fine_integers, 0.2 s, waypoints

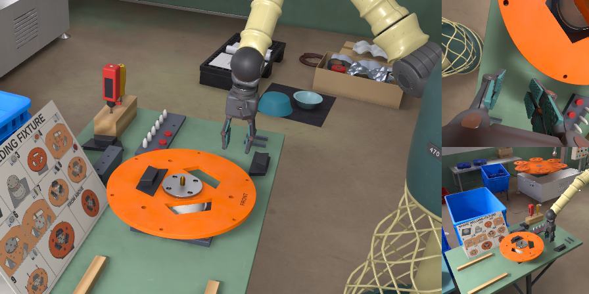R 573 -343 119, 2 0 -100, 76 -65 1, 50. Base. Camera 1308 813 911, -44 -74 -51, -88 46 9
57315,-34293,11888,28476,13210,243,4961,0,0,0

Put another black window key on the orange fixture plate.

51584,-35337,10554,28491,13217,55,4962,-4,1,-2
